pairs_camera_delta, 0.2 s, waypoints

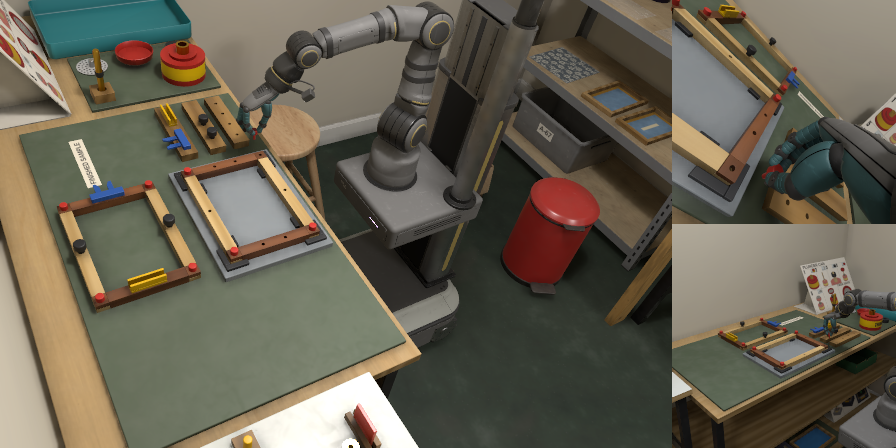R -187 -217 1433, -13 69 71, -92 18 -34, 7, tips 13 29 104, 20 47 104, 6 51 105. Base. Camera 985, 13 -69 -71

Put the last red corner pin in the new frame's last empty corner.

position x=+16 y=+30 z=-8 rotation rx=+0.2 ry=-2.2 rz=-2.3 grip=-7 thumb thumb_x=+1 thumb_y=+18 thumb_z=-7 index index_x=-2 index_y=-7 index_z=-3 middle middle_x=-1 middle_y=-10 middle_z=-5 | base forward=+0 left=+0 turn_left=+0.0
